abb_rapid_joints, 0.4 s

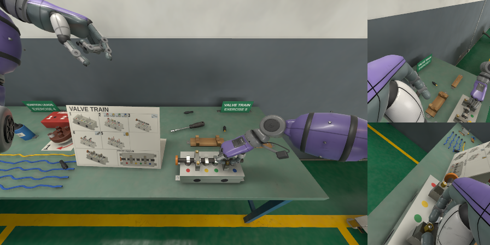R joints 94 63 -105 105 119 -47 -70, 377 -178 110, 0 4 -100, -4 100 4, 9, tips 17 30 106, 18 64 108, 7 43 74, -10 40 66. L joints 90 41 -20 73 102 -111 13, 461 223 488, -40 -49 -77, -77 64 0, 25, tips 15 -19 125, 15 -75 125, 6 -43 74, -10 -40 66. Torso joints 514. Base. Head 0 42. Camera 116 0 576, 74 0 -67, 0 -100 0
T_ROB_R: MoveAbsJ [93.7,62.9,-105.4,105.1,118.9,-46.7,-69.9], vmax, fine, tool0;
T_ROB_R: g_MoveTo 8.9;
T_ROB_R: Set_thumb [17.3,29.8,106.5];
T_ROB_R: Set_index [17.5,64.3,108.1];
T_ROB_R: Set_middle [6.5,43.2,74.3];
T_ROB_R: Set_ring [-10.0,39.9,66.1];
T_ROB_L: MoveAbsJ [90.1,40.7,-19.9,72.7,102.2,-110.6,12.8], vmax, fine, tool0;
T_ROB_L: g_MoveTo 25.0;
T_ROB_L: Set_thumb [14.9,-19.0,124.9];
T_ROB_L: Set_index [14.7,-74.7,125.5];
T_ROB_L: Set_middle [6.4,-43.3,74.4];
T_ROB_L: Set_ring [-9.9,-40.2,65.8];
Set_torso [514.3];
Set_base [0.0,0.0,0.0];
Set_head [-0.1,42.3];

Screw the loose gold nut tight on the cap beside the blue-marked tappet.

T_ROB_R: MoveAbsJ [94.1,47.6,-103.2,89.0,124.4,-77.4,-106.6], vmax, fine, tool0;
T_ROB_R: g_MoveTo 9.2;
T_ROB_R: Set_thumb [17.3,29.1,106.2];
T_ROB_R: Set_index [17.3,64.0,108.1];
T_ROB_R: Set_middle [6.5,43.4,73.8];
T_ROB_R: Set_ring [-10.0,39.9,65.6];
T_ROB_L: MoveAbsJ [90.4,40.7,-19.8,72.8,102.3,-110.6,13.0], vmax, fine, tool0;
T_ROB_L: g_MoveTo 24.9;
T_ROB_L: Set_thumb [15.0,-19.0,124.9];
T_ROB_L: Set_index [14.6,-74.5,125.4];
T_ROB_L: Set_middle [6.3,-43.4,74.6];
Set_torso [513.5];
Set_base [0.1,0.1,0.0];
